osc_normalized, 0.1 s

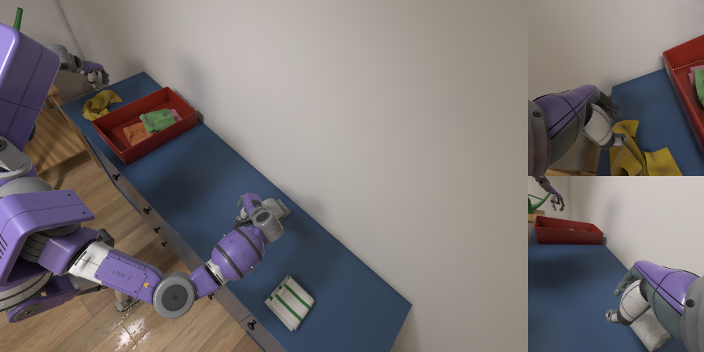R 504 -387 143, -15 28 -95, 73 68 9, 17, tips 15 24 124, 15 70 126, 6 43 74, -10 40 66. L 488 470 135, 2 1 -100, -91 -42 -2, 30, tips 15 -24 124, 24 -69 125, 6 -69 125, -10 -41 66. Base. Camera 180 -614 1000, 49 26 -83, 67 -73 16

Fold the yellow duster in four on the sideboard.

[0.000, 0.000, 0.000, 0.000, 0.000, 0.000, 0.65, 0.000, 0.000, 0.000, 0.000, 0.000, 0.000, 0.000, 0.000, 0.000, 0.000, 0.000, 0.000, 0.001, 0.006, -0.002, 0.000, 0.000, 0.000, 0.38, 0.000, 0.000, 0.000, 0.000, 0.000, 0.000, 0.000, 0.000, 0.000, 0.000, 0.000, 0.000, 0.000, 0.000, 0.000]
